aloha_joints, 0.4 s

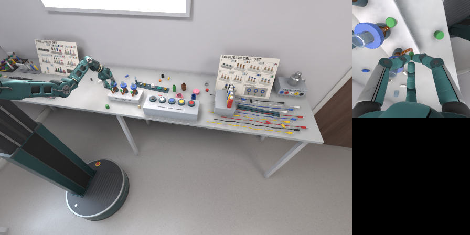R joints -88 40 56 -33 -74 -121, 156 550 137, 0 0 -100, -85 -53 0, 7, tips 0 -11 153, 10 6 153, -11 6 152. Torso joints 835. Base. Camera 888 -295 986, -16 60 -79, 98 21 -3
[-1.537, 0.706, 0.979, -0.583, -1.296, -2.117, 0.05, 0.000, -0.011, 0.153, 0.010, 0.006, 0.153, -0.011, 0.006, 0.152, 0.835, 0.000, 0.000, 0.000]

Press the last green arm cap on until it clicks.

[-1.542, 0.719, 0.926, -0.601, -1.270, -2.094, 0.03, 0.000, -0.011, 0.153, 0.009, 0.005, 0.153, -0.009, 0.005, 0.152, 0.835, 0.000, 0.000, 0.000]
